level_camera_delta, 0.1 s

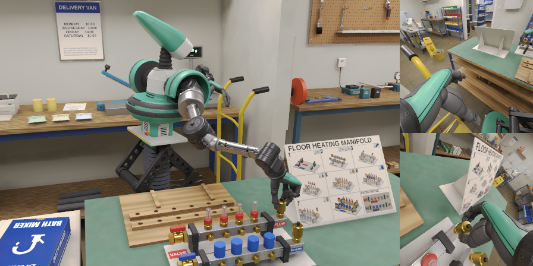R 270 590 1072, 0 100 -1, 76 0 65, 28, tips 15 24 125, 24 66 125, 7 68 126, -10 40 66, -21 39 59. L 90 461 1903, -12 84 -52, -96 3 28, 96, tips 15 12 123, 21 -106 124, 4 -106 125, -13 -107 122, -28 -104 102. Base. Camera 724, 0 31 95, 100 -1 0

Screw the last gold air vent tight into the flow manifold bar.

R500500500500525500493t500509498i499497499m500495498r500500500l501500499 L500500500 B500500500
